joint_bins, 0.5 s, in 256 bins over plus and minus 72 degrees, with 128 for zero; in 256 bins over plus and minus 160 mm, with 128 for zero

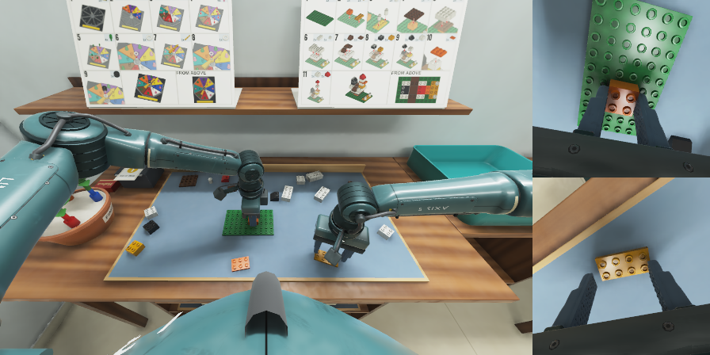R joints 89 49 -112 127 -104 73 -80, 334 -173 41, 0 -1 -100, 33 94 -1, 61. L joints 94 17 -114 92 92 -67 -15, 448 41 39, 1 0 -100, 100 1 1, 30. Torso joints 336. Base. Head 0 42. Camera 112 0 511, 74 0 -67, 0 -100 0

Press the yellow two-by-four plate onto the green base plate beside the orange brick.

128 128 128 128 128 128 128 141 129 129 129 129 129 127 128 1 129 128 128 128 128 128
